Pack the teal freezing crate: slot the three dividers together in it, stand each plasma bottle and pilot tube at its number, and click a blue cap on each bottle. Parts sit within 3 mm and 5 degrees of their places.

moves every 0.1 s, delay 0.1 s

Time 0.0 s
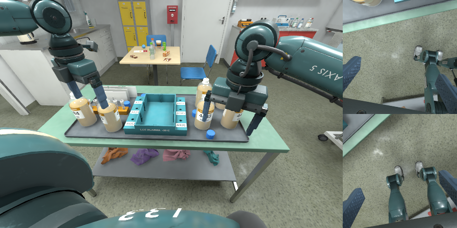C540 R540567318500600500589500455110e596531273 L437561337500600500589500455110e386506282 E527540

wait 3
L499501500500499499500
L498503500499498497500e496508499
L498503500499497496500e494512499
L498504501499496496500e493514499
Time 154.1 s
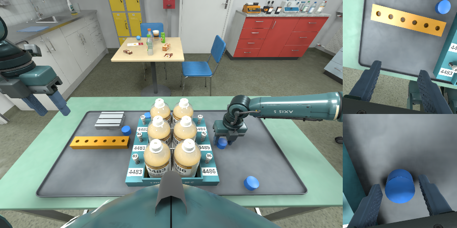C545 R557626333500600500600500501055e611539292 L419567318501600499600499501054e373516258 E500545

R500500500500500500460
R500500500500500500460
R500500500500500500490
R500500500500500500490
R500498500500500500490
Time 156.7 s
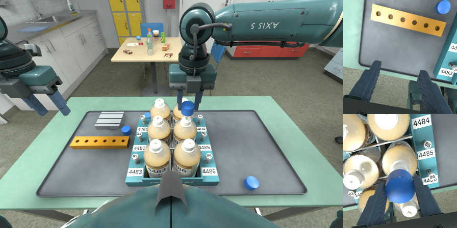C545 R514568327500600500600500501039e585510303 L419567318501600499600499501054e373516259 E500545

R500515500
R500520500
R500521500e500506502
R500519500
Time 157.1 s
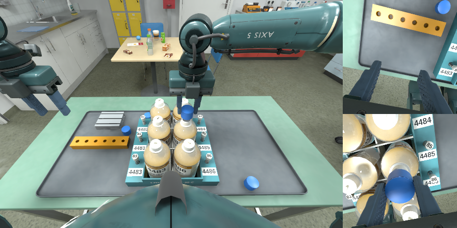C545 R514574327500600500600500501039e585513304 L419567318501600499600499501054e373516259 E500545

R500515500
R500513500
R500511500
R500510500
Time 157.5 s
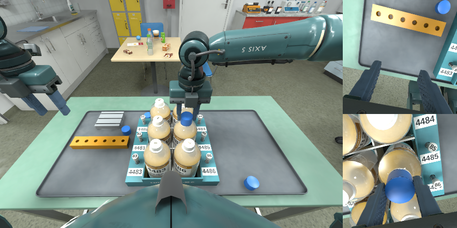C545 R514580327500600500600500501039e584515305 L419567318501600499600499501054e373516259 E500545

R500513500
R500514500
R500512500
R500508500
R500504500
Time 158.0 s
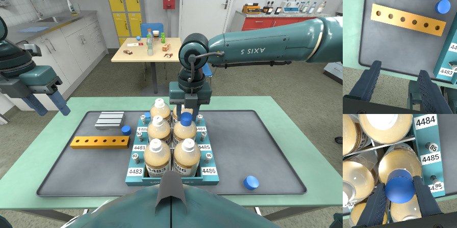C545 R514581327500600501600500501039e584515306 L419567318501600499600499501054e373516259 E500545

R500503500
hold
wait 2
R500500500500500500500
hold
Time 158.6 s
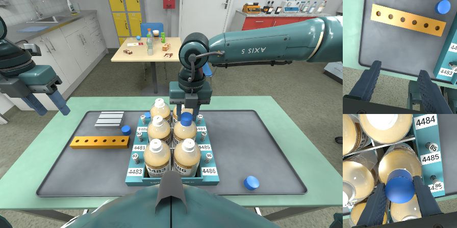C545 R514581327500600501600500501039e584515305 L419567318501600499600499501054e373516259 E500545

hold
hold
R500500500500500500517
hold
hold
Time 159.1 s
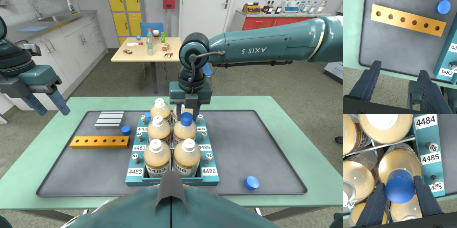C545 R514581327500600501600500501045e585515305 L419567318501600499600499501054e373516258 E500545

hold
hold
R500493500 L502498503
R501484500 L506497507
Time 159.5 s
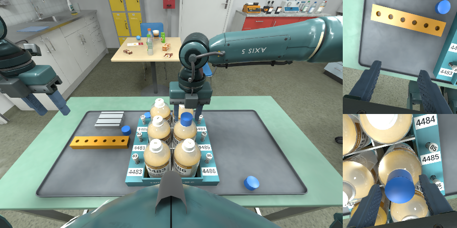C545 R514580327500600501600500501056e585515305 L419567318501600499600499501054e373516259 E500545

R506474500 L513507515500498500500e508497518
R513469499499500500500 L519521522500496500500e511499526
R529471497 L523534527500494500500
R546478495 L525541529501493500500
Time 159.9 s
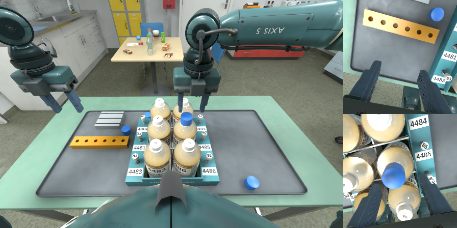C545 R518569326500600501600500501056e587511302 L425572325501600499600499505054e377514266 E500545

R557485494 L526544529501493500500
R560489494e546504467 L526544529500493500500
R560492494e544507464 L525545529500492500500
R561493493e540511463 L524546529501492500500
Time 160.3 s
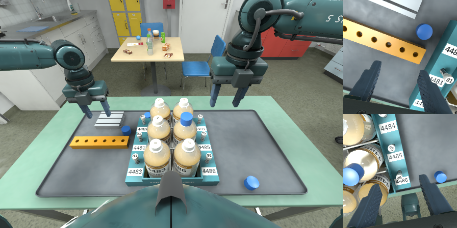C545 R542562324499600501600501501056e606511290 L436592338500600498599500516054e386516282 E500545

R562494493e537515462 L522546526501493499500
R561495493e532517462 L520545523501494499500
R559500494e527518463 L513537516501495500500
R556505494e522518465 L507527509
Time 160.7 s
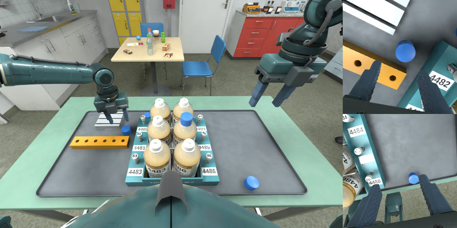C545 R569560321499600500600501501056e623518274 L445611348501600498597499526054e398523296 E500545

R542510495 L502514504
R524514497
R510512499
L499500500
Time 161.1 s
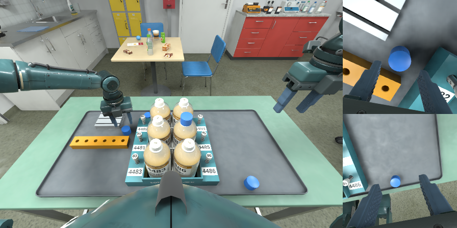C545 R584564319499600500600501501056e630525262 L446616349501600499596500527054e402527300 E500545

R500501501
L500500500
hold
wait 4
L500507501
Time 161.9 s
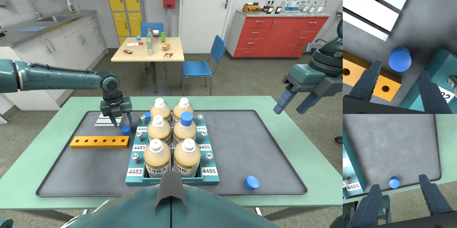C545 R584565319499600500600501501056e630525262 L446616349501600499596500527054e401527299 E500545

L500514501
L500520500e500516502
L500523500
L500521500
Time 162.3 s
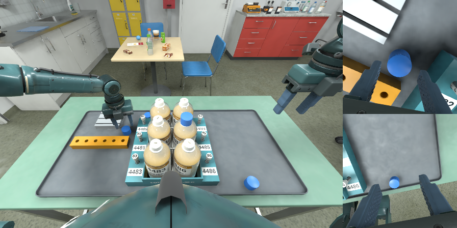C545 R584565319499600500600501501056e630525262 L447622349501600499596500527054e402531300 E500545

L500515500
L500508500
L500503500
hold
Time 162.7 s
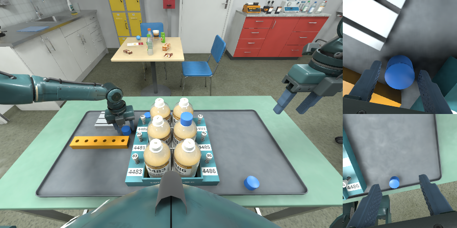C545 R584565319499600500600501501056e630525262 L446629349501600499596500527054e403535301 E500545

hold
L500500500500500500460
L500500500500500500460
L500500500500500500460
L500500500500500500460
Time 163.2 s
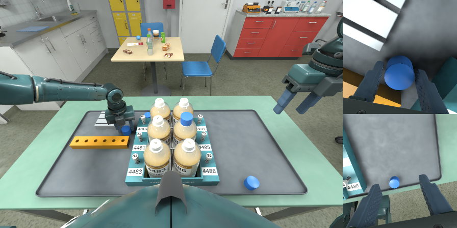C545 R584565319499600500600501501056e630525262 L446629349501600499596500527043e403536301 E500545

L500500500500500500490
L500500500500500500490
L500495500500500500490
L500486500
L501472500
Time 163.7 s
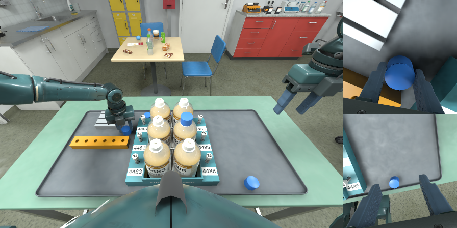C545 R584565319499600500600501501056e630525262 L446628349501600499596500527039e403535301 E500545

L503459500
L507449500e498473495
L514446500
L520447500
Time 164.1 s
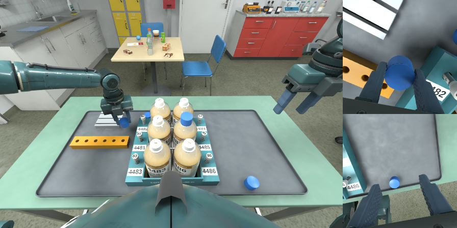C545 R584565319499600500600501501056e630525262 L448611350501600499596499527039e401527299 E500545

L527449500
L533453501e520477505
L538457501e526478507
L542461501e530482509
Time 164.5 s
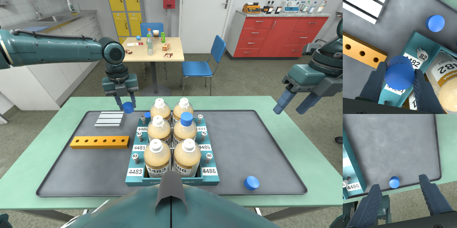C545 R584565319499600500600501501056e630525262 L459589350501600499596499527039e406517300 E500545

L545464501e533484509
L545468501e535486508
L543474501e535489507
L534485500e528494505
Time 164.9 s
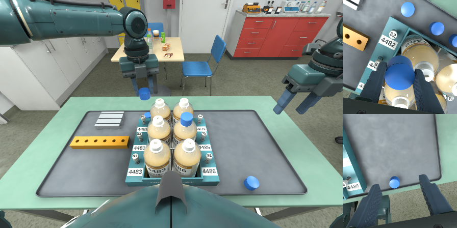C545 R584565319499600500600501501056e630525262 L478573351501600499596500527039e421509304 E500545

L521498500
L511505501
hold
hold
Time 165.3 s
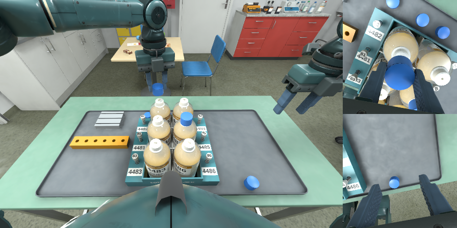C545 R584565319499600500600501501056e630525262 L489570351501600499596500527039e429508305 E500545

hold
hold
hold
L500508499
L500516499
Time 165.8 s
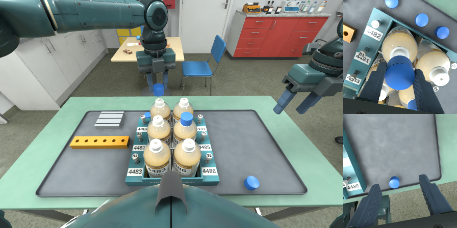C545 R584565319499600500600501501056e630525262 L489571351501600499596499527039e429509306 E500545

L500521500
L500521500
L500519500
L500516500
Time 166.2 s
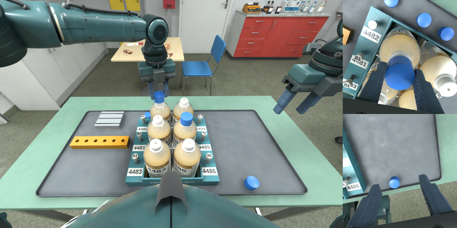C545 R584565319499600500600501501056e630525262 L489580351501600499596499527039e429512307 E500545

L500513500
L500510500e501501501
L500511500
L500514500
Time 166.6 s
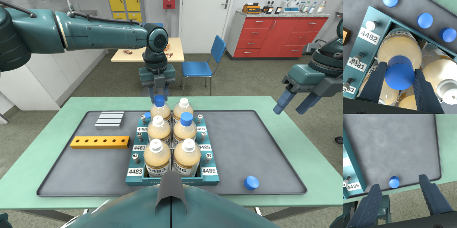C545 R584565319499600500600501501056e630525262 L489583351501600499596499527039e429515308 E500545

hold
hold
L500508500
L500504500
L500503500
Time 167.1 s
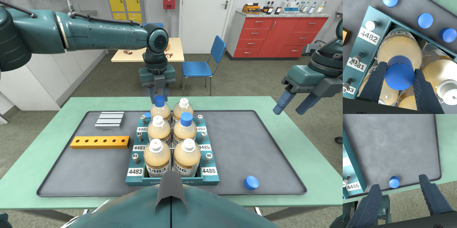C545 R584566319499600500600501501056e630525262 L489583351501600499596499527039e429514308 E500545

hold
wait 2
L500500500500500500500
hold
hold
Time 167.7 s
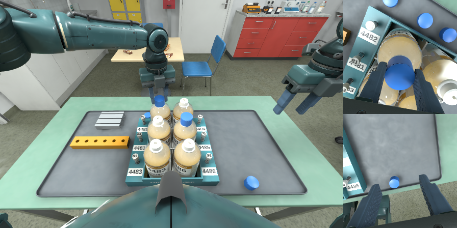C545 R584565319499600500600501501056e630525262 L489583351501600500596499527039e429514308 E500545

hold
L500500501500500500517
hold
hold
hold
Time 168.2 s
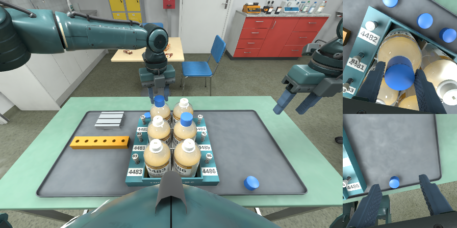C545 R584565319499600500600501501056e630525262 L489583351501600499596499527048e429514308 E500545

R500500499
R498501496 L500494499
R496504491 L500486499499500500500
R493518483 L497476498
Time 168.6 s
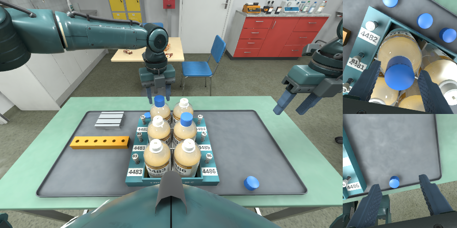C545 R584566318499600500600501501056e630525261 L489583351501600499596499527056e429514307 E500545

R490535476 L492470496500501500500
R488546472 L478471490500502500500
R487549471 L463477483500504500500e463485482
R487551470 L452484478500505500500e453489477
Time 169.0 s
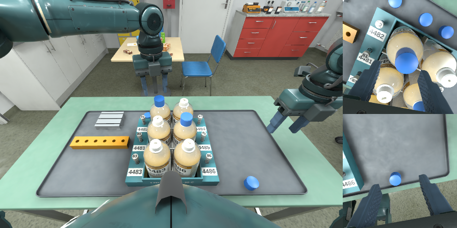C545 R580579309500600500600500501056e632531256 L484571349501600499597499526056e424509304 E500545

R487551470 L449489476500506500500e451495474
R488550472500499500500 L448492475500506500500e451500471
R489549475 L447494475499506500500e453504468
R492540482 L447494475499506501500e456507466
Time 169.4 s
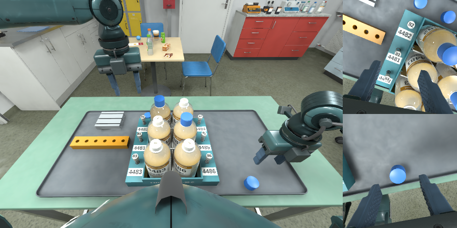C545 R575601297500600500600500501056e634536252 L463565338502600500598498518056e403506293 E500545

R495528490 L447494476499506501500e459510464
R498515496 L447495476499506500500e462513462
L447497475500506500500e464518460
R500500500 L449500476500506501500e469520461
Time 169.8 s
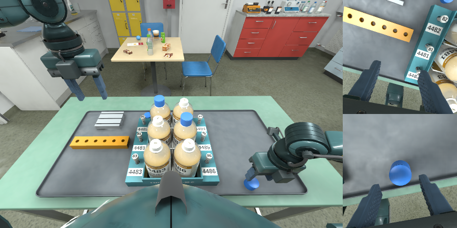C545 R572614292500600500600500502056e634539254 L440562328502600499600498509056e384510277 E500545

L452505478499505501500e474522463
L465511484499503501500e482519472
L480515491
L492511497
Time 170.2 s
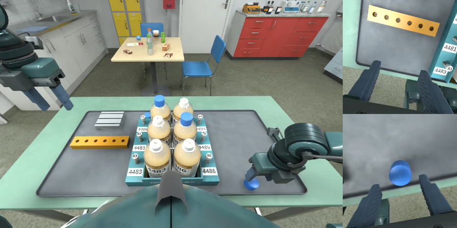C545 R572614292500600500600500502056e634539254 L421564318502600499600498502056e373519262 E500545

L498505499
L500501500500500500500
hold
R500501500
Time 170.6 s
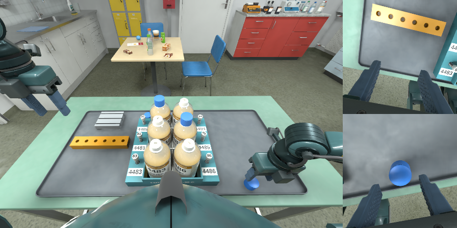C545 R572614292500600500600500502056e634539254 L419567317501600499600499501056e372521260 E500545

R500505500
R501511500
R501518500
R501524500
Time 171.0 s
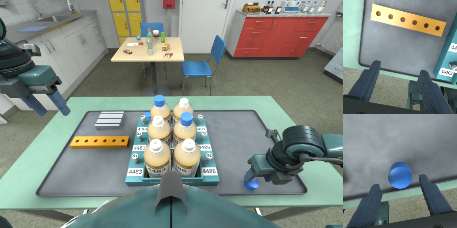C545 R573618292500600500600500502056e633539255 L419567317501600499600499501056e372521260 E500545

R500522500
R500517500
R500509500
R500503500
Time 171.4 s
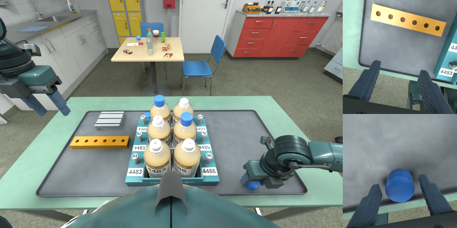C545 R573626292501600500600499502056e632541258 L419567317501600499600499501056e372521260 E500545

hold
R500500500
R500500500500500500460
R500500500500500500460
R500500500500500500460
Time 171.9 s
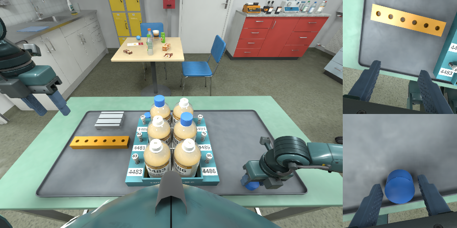C545 R573627292500600500600499502048e632541259 L419567317501600499600499501056e372521260 E500545

R500500500500500500460
R500500500500500500490
R500500500500500500490
R500500500500500500490
R500493500
R500484500
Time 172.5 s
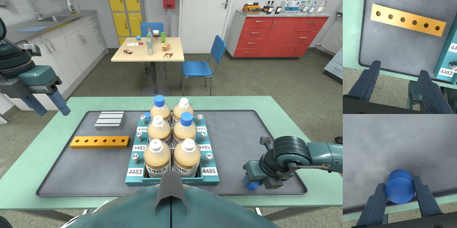C545 R573627292501600500600499502039e632541259 L419567317501600499600499501056e372521260 E500545

R494472502
R485461503
R475457505
R467458507e487483535
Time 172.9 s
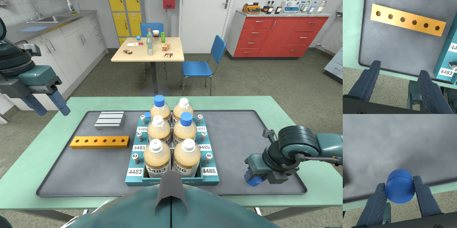C545 R569615292500600501600500502039e633539258 L419567317501600499600499501056e372521260 E500545

R462460508e480478544
R460461508e474475545
R458462508
R458463509
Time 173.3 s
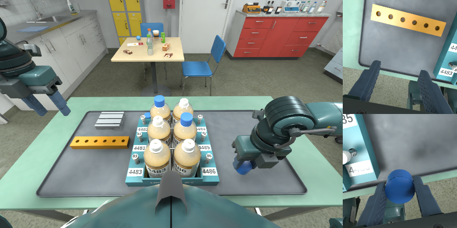C545 R554597295501600501600499502039e625530275 L419567317501600499600499501056e372521260 E500545

R458463509 L500500500
R459463509
R458463508e463472525
R458464508
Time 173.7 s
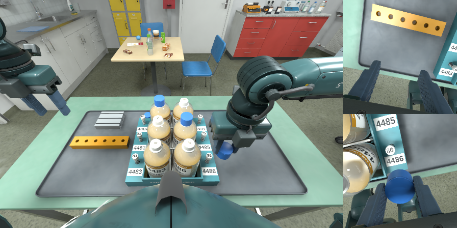C545 R536580299501600500600499502039e609519291 L419567317501600499600499501056e372521260 E500545

R460470508
R464478508
R474491506
R485503504
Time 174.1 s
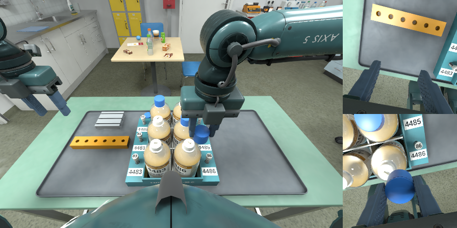C545 R518567302501600500600499502039e593510299 L419567317501600499600499501056e372521260 E500545

R493507502
hold
hold
hold
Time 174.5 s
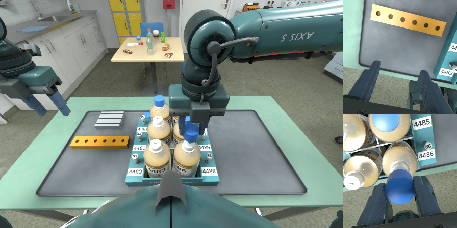C545 R514568303501600500600499502039e588510301 L419567317501600499600499501056e372521260 E500545

R500508500
R500516500
R500520500e500506503
R500521500
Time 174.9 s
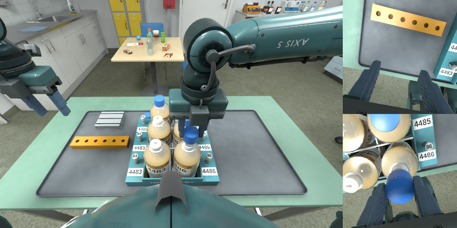C545 R514572303501600500600499502039e588512302 L419567317501600499600499501056e372521260 E500545

R500519500
R500516500
R500512500
R500510500
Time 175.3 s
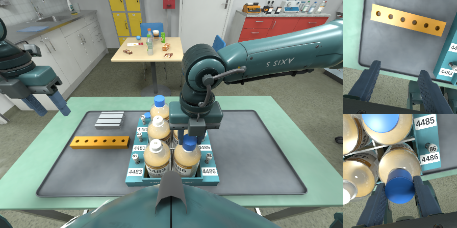C545 R514580304501600500600499502039e588515304 L419567317501600499600499501056e372521260 E500545

R500511500
R501514500
R501515500
R501513500
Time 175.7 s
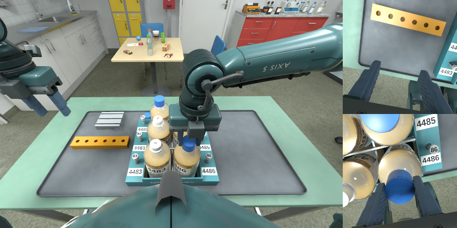C545 R514581304500600501600500502039e588516304 L419568318501600499600499501056e372522260 E500545

R501508500
R501503500
hold
hold
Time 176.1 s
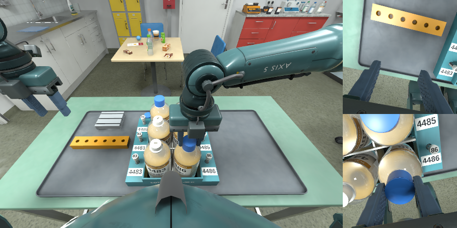C545 R514581304500600501600500502039e588516304 L419568317501600499600499501056e372521260 E500545

hold
hold
R500500500500500500500
hold
hold
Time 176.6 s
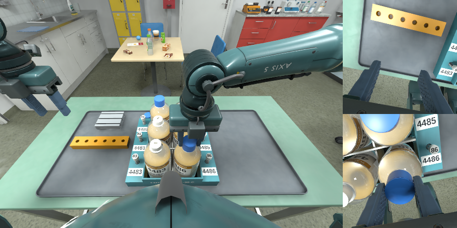C545 R514581304500600501600500502039e588516304 L419567317501600499600499501056e372521260 E500545

hold
R500500500500500500517
hold
hold
hold
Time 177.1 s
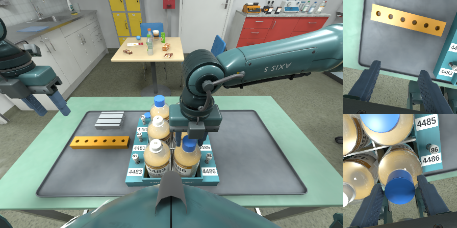C545 R514581304500600501600500502055e588516304 L419567317501600499600499501056e372521260 E500545

hold
R500496500499501500500
R501490500
R501480501
R500472500
